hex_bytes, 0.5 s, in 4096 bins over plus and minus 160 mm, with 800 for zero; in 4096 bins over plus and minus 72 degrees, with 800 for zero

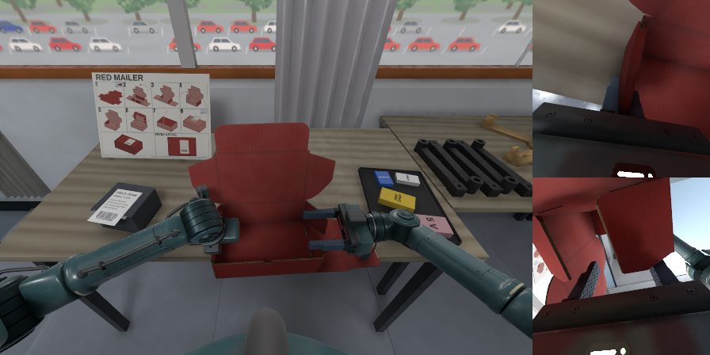R 103 446 331, -100 3 -2, 2 1 -100, 73. L -118 514 351, -3 90 43, 100 0 7, 10. Base. Head 0 41. Camera 534, 0 66 75, 100 0 0

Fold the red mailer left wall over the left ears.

800800800800800800569800800800800800800EC0800800800800800
